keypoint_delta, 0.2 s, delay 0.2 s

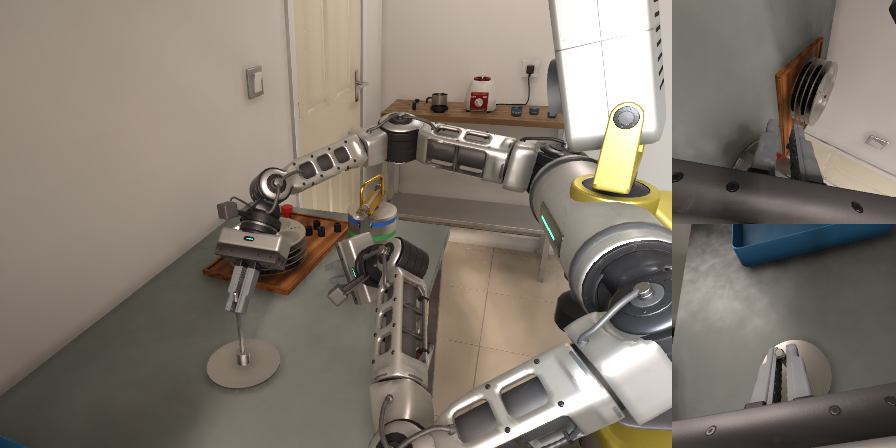R -171 460 673, -24 71 -66, -94 0 34, 7. L -14 477 797, -51 50 70, -30 -87 40, 14. Base. Camera 581, -1 43 90, 100 2 0

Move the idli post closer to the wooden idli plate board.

R500503500534501488465501512 L500500500 B500500500
